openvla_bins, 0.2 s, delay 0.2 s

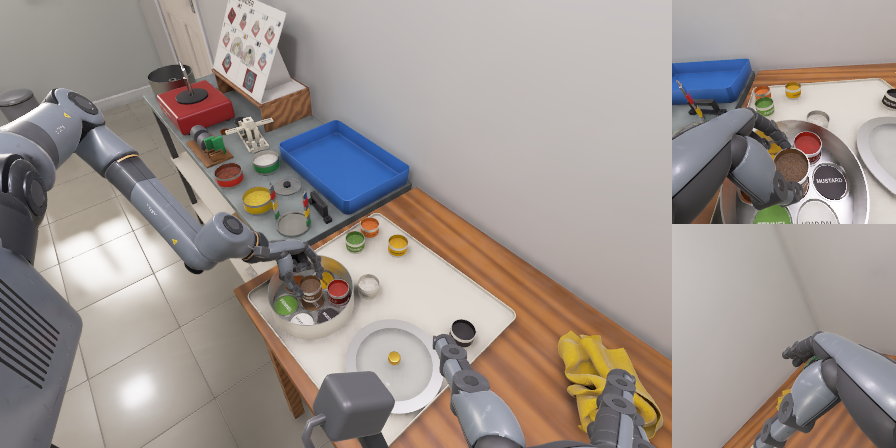R 141 110 281, 32 -30 90, 94 21 -26, 96, tips 17 -13 122, 29 106 123, 6 107 125, -18 107 121. L -62 126 831, 42 84 36, -56 54 -62, 28, tips 17 -15 124, 26 -73 125, 6 -45 64, -14 -43 56. Base. Camera 1543, -5 -71 -70

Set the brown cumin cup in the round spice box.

128 128 128 128 128 128 255 128 128 128 128 128 128 128 128 128 128 128 128 128 131 132 128 128 128 76 126 135 129 128 122 129 128 128 128 128 129 129 128 128 128
